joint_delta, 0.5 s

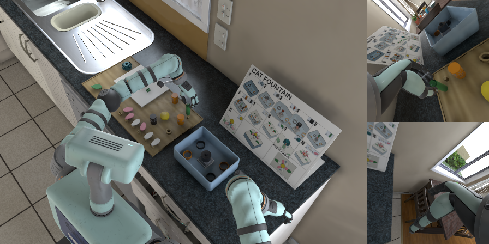R joints 153 105 -104 129 -146 144 -144, 365 -362 284, 0 0 -100, 64 -77 0, 81, tips 13 -10 103, 18 89 104, 3 90 105. L joints 81 47 -46 52 135 -99 -30, 639 206 76, 0 0 -100, -18 98 0, 22, tips 13 -22 104, 20 -56 105, 6 -56 105. Torso joints 211. Base. Camera -83 -455 1269, 43 41 -80, 69 -72 0

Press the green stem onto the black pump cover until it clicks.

L500500500499500500500482t500492500i500511500m500510500 B500500500
